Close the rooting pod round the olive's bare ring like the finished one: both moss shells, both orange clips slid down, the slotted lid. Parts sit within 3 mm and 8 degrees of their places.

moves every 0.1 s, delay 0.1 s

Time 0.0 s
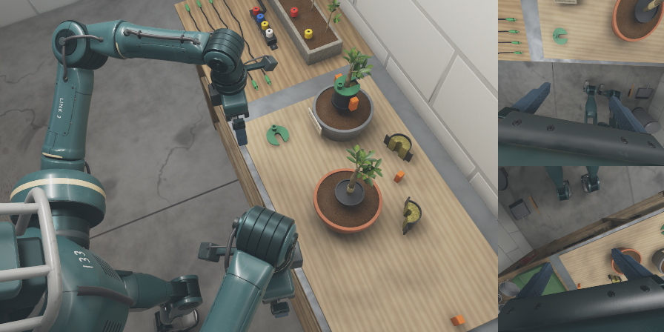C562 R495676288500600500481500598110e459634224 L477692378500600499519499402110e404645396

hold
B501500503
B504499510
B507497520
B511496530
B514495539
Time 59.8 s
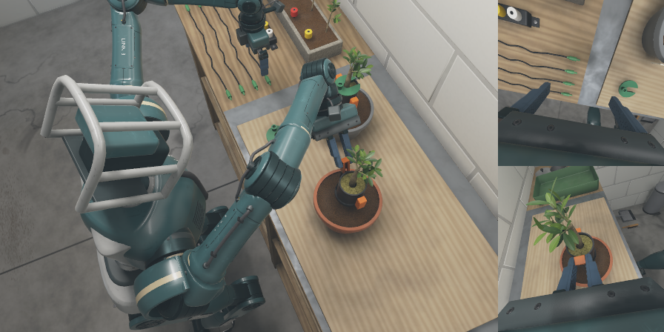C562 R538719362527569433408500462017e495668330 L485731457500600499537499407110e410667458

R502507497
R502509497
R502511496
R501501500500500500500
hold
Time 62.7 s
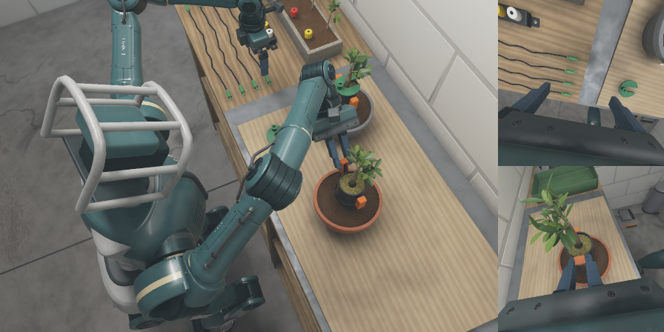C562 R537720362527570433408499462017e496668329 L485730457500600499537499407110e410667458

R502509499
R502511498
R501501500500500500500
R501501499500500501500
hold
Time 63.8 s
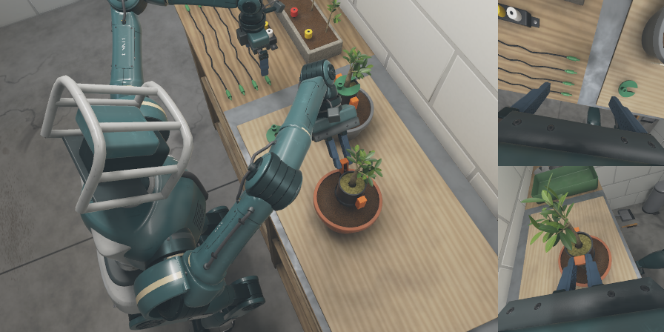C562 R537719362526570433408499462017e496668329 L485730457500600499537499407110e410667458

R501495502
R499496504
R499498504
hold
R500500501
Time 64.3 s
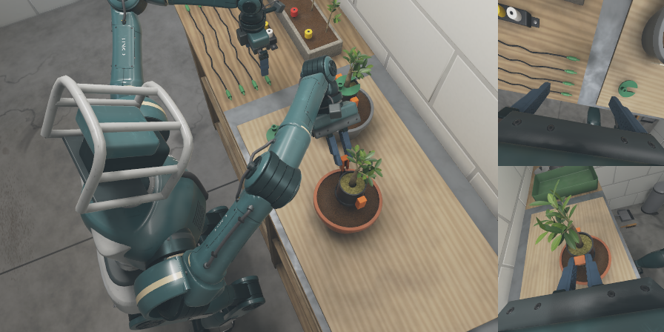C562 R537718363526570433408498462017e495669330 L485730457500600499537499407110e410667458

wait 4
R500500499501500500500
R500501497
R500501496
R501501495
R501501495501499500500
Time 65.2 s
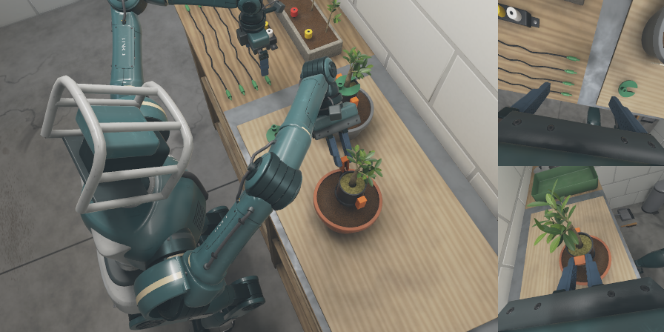C562 R537718362526570434408499462017e496668329 L485730457500600499537499407110e410667458

R501503496
R501504496
R501506497
R502507497
R502507497
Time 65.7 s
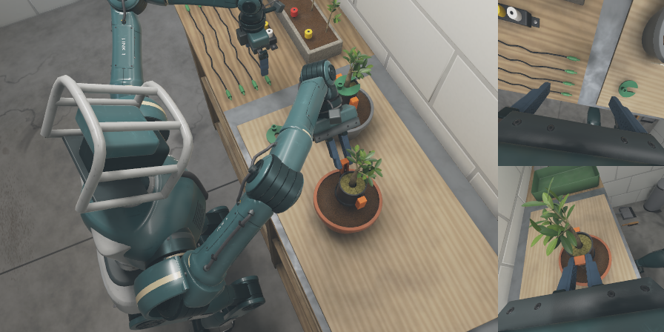C562 R537719362527572436408499461017e496667328 L485731457500600499537499407110e410667458

R502509497
R502511497499501500500
R501501499500500500500
hold
hold
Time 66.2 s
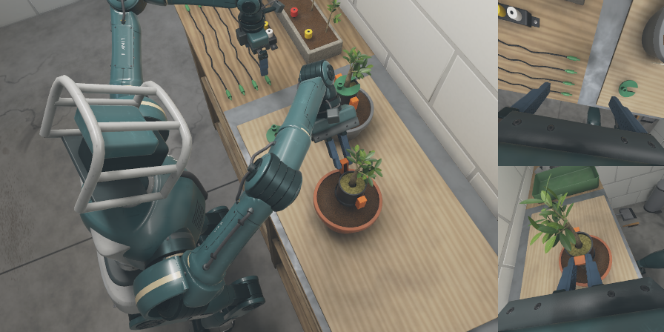C562 R537719362528570434408500461017e496667329 L485731457500600499537499407110e410667458

hold
R501501499
hold
R501500499
R501498499
R502496499499500500500
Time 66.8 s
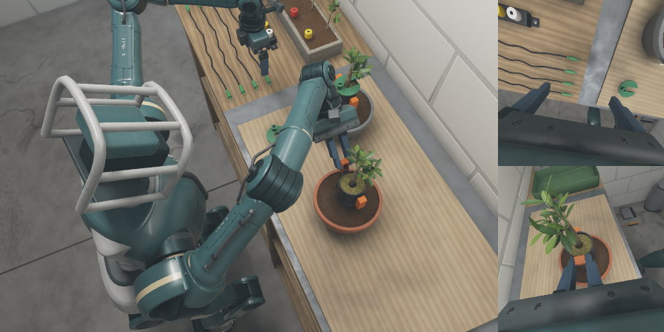C562 R537719362527571435408500461017e496667328 L485730457500600499537499407110e410667458

R501496501
R500497502
R499499503499500500500
hold
hold
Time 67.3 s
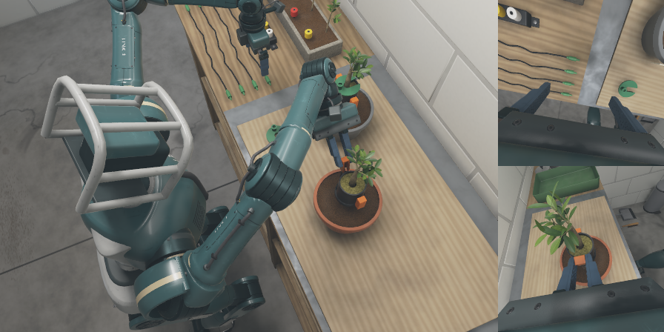C562 R537718362527570434408499461017e496668329 L485730457500600499537499407110e410667458

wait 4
R501500500
R502500498500501500500
R503502497
R502503498
R501505499499500500500
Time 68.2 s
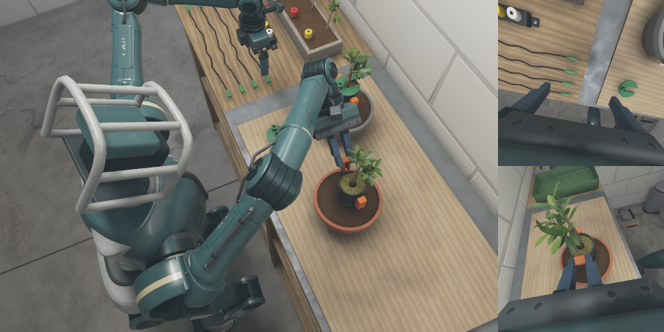C562 R538718362527570434408499462017e496668329 L485731457500600499537499407110e410667458

R501506499
R501506499
R501507498
R501509498
R501511498
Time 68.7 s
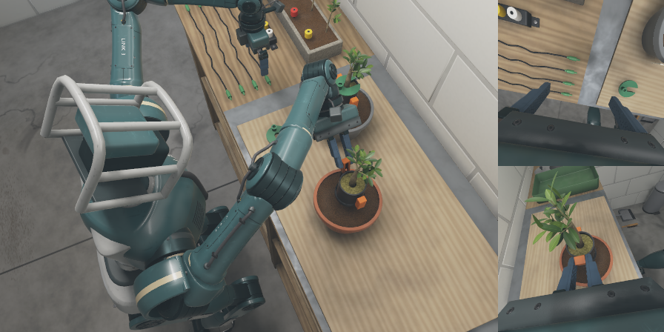C562 R538719362527570433408499462017e496669330 L485730457500600499537499407110e410667458

R501501499500500500500
R502501499501500501500
hold
hold
hold
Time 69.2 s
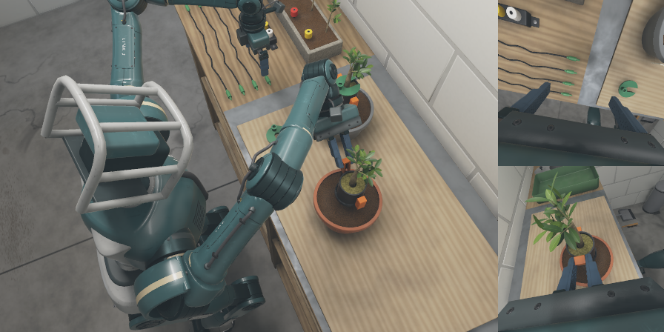C562 R538719362527570434408499462017e496669330 L485731457500600499537499407110e410667458

hold
R501498499
R501495499
R500495501500500500500
R499496503
hold
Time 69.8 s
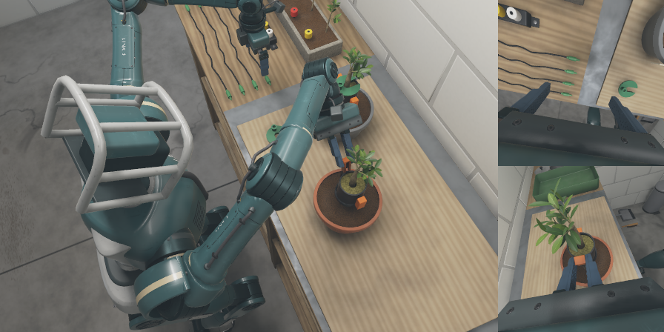C562 R538718362527570434407499462017e496669330 L485730457500600499537499407110e410667458

R499499503
hold
hold
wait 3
R500501499
R501502496500500501500
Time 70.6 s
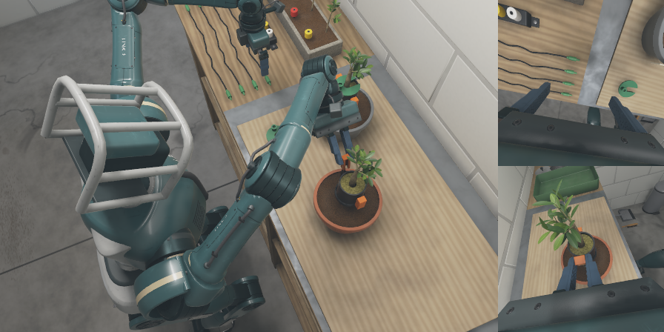C562 R538717363527570434408499462017e495669331 L485730457500600499537499407110e410667458

R501502495
R501501495
R501502496
R502503495
R502505495
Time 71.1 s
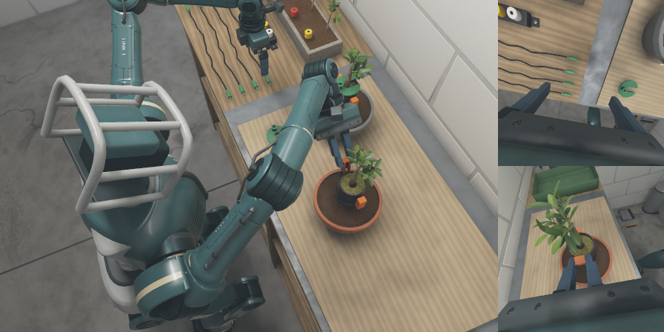C562 R538718362526570434408499462017e496668329 L485731457500600499537499407110e410667458

R502506496
R502507496
R503508496
R503510496
R501501499500500500500
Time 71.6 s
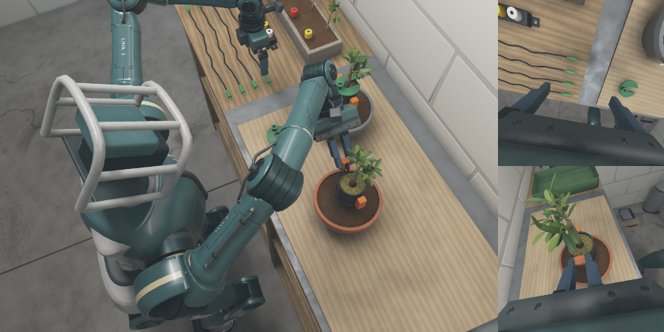C562 R538719362527570434408499462017e497668329 L485731457500600499537499407110e410667458

hold
hold
hold
hold
hold
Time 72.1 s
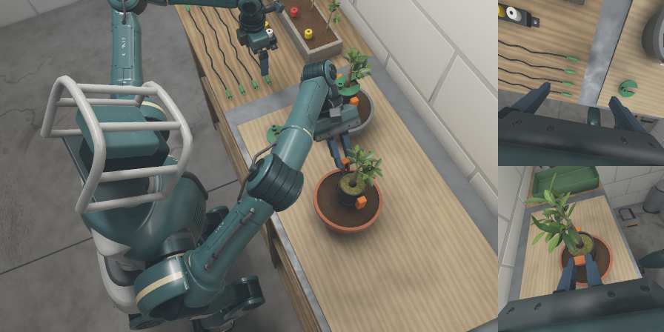C562 R538719362527570434408499461017e496668329 L485731457500600499537499407110e410667458

R501500499
R502498499
R503496499
R502495501499500500500
R501496502
R500498502
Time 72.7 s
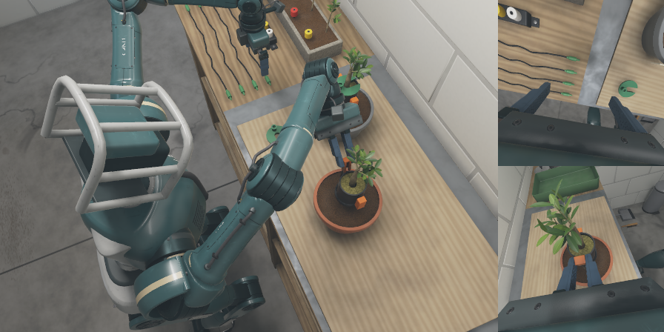C562 R538718362526570434408499462017e496669329 L485730457500600499537499407110e410667458

R499500502
hold
hold
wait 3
R499500499
R499501497499501499500
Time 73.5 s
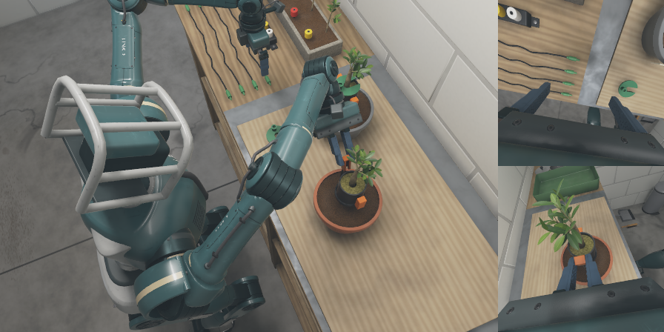C562 R538718363527570434408499462017e496669330 L485731457500600499537499407110e410667458

R499503497
R499505499
R500505500
R500505500
R500505499
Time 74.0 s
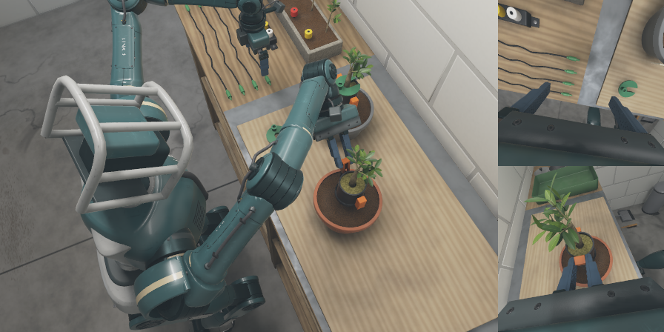C562 R538719362527569433407499462017e496669330 L485730457500600499537499407110e410667458

R500507499
R501509499500500501500
R501512498
R501501500500500500500
R501500499500500501500
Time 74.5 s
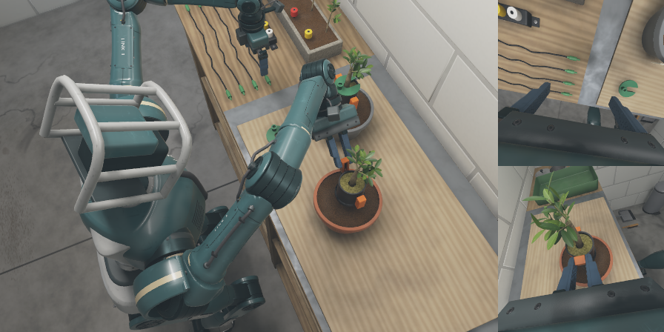C562 R537720362528568432407500463017e496669330 L485730457500600499537499407110e410667458

hold
R500501499
hold
hold
R501498500500500501500
R501496501
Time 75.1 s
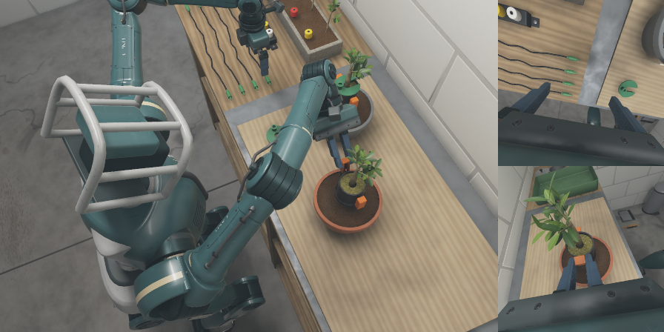C562 R538720362527569432407500463017e496669330 L485730457500600499537499407110e410667458

R500496503500499501500
R499497504
R499499503
R499499502
hold
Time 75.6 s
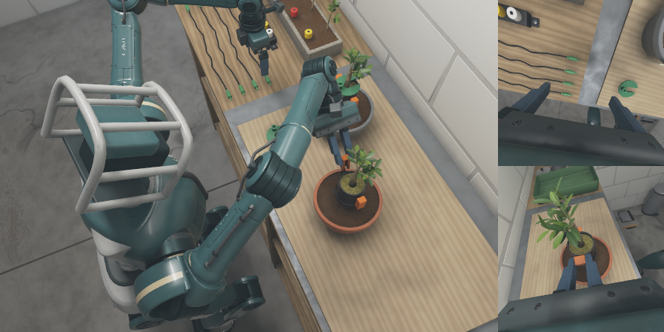C562 R538718363527569433408498462017e496670331 L485730457500600499537499407110e410667458

hold
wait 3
R500501499
R500501497501500500500
R499501496
R499500495501501500500
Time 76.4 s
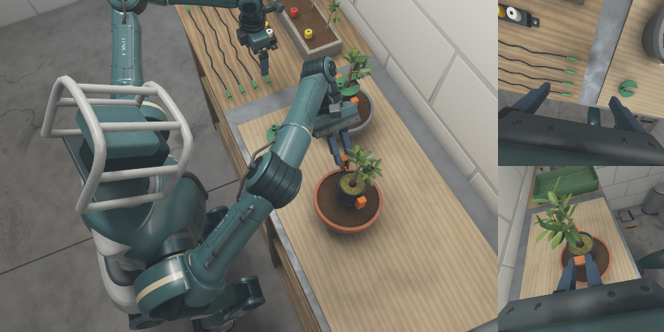C562 R537718363527570433408499462017e496669330 L485730457500600499537499407110e410667458

R499501495501501500500
R499501496
R499503497501500501500
R500504498
R501505498500500500500
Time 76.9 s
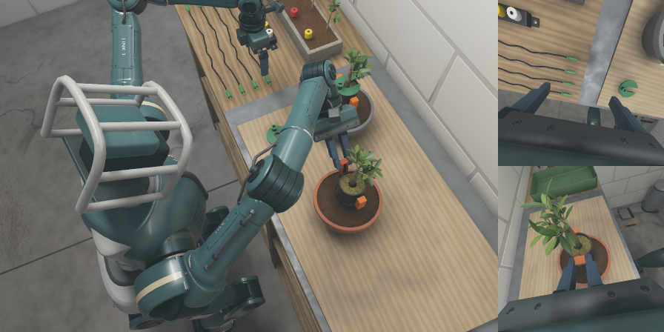C562 R537719361526571435407499462017e497668328 L485731457500600499537499407110e410667458

R501506498
R502507498
R502509498
R503511498
R501501499
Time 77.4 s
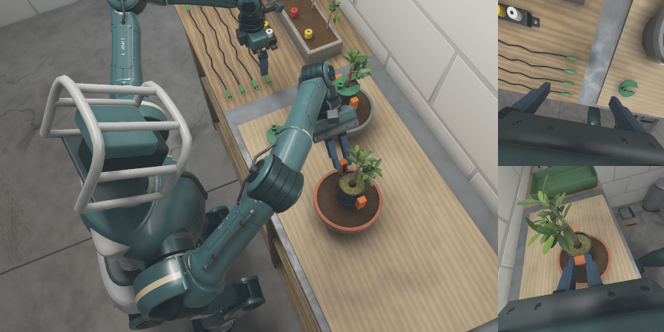C562 R536720361527571435407500462017e497668328 L485730457500600499537499407110e410667458

R501501498
hold
R501501498
hold
hold
R501498498
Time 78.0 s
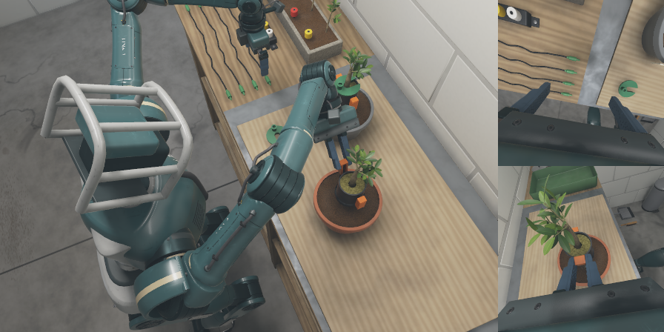C562 R536719361526571435407499462017e497668328 L485731457500600499537499407110e410667458

R501496499499500500500
R500495501
R499497503
R499499504499500499500
hold
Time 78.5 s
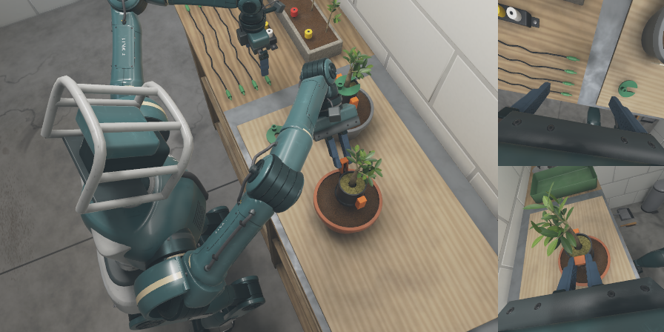C562 R536718362526571434407499462017e496668329 L485730457500600499537499407110e410667458

R500499501
hold
hold
hold
hold
R499501503502500501500
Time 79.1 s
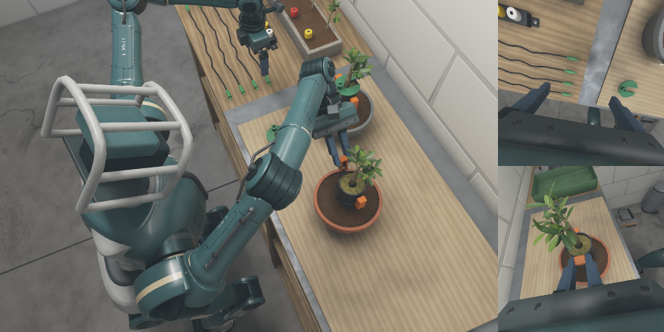C562 R536718362526570434407499462017e496668329 L485730457500600499537499407110e410667458

R498501506504500502500
R497501508506500503500
R497500510507500503500
R497500510508500503500
R497501510507500502500
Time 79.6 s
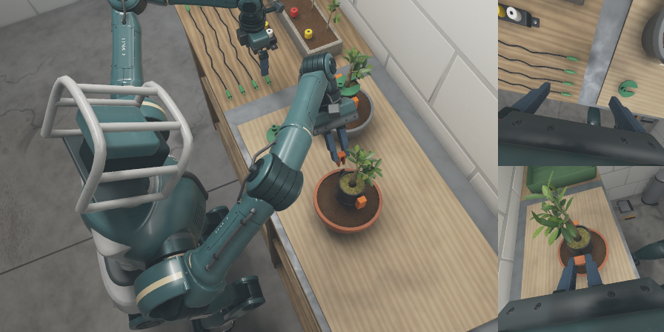C562 R535718367523578442407499462017e496668329 L485731457500600499537499407110e410667458

R497501508506500502500
R498500506504500502500
R499500503503500501500
hold
R500500501
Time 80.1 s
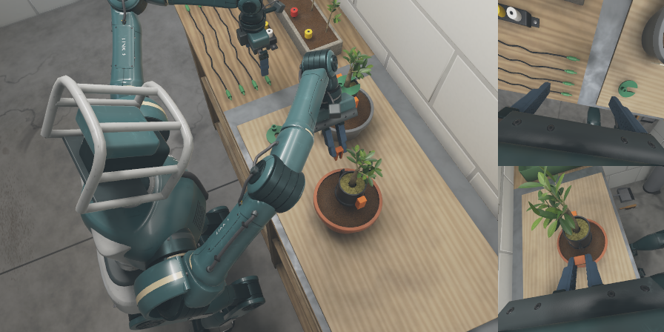C562 R534718370521582448407500462017e497668328 L485731457500600499537499407110e410667458

hold
hold
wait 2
R500500499
R501500497
R502500495
